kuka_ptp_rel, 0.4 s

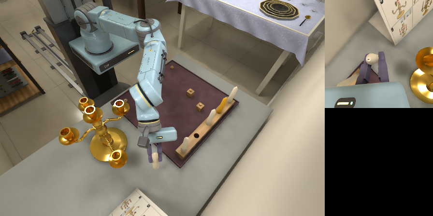R joints -12 81 -87 63 -72 -55 -4, 799 -272 157, 56 -44 -70, -61 -79 1, 17. Torso joints 480. Camera 941 -390 684, -39 42 -82, 72 70 2

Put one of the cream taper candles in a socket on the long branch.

PTP_REL {A1 0.93, A2 -9.16, A3 0.50, A4 7.98, A5 6.12, A6 -7.57, A7 -16.19}
GRIP(0.3)
